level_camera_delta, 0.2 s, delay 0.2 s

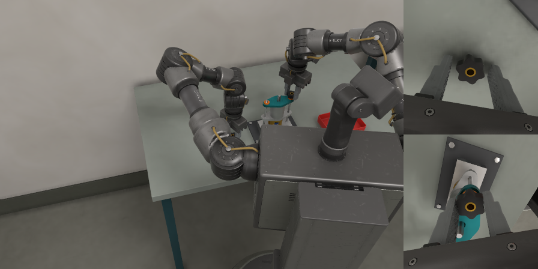R 310 978 1076, 0 100 0, 69 0 -73, 32. L 85 1153 1025, 0 100 0, 63 0 -78, 48. Base. Camera 1172, -3 74 67, 100 4 0

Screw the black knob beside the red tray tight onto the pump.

R499500502501392500492 L500483500500501500490 B500500500
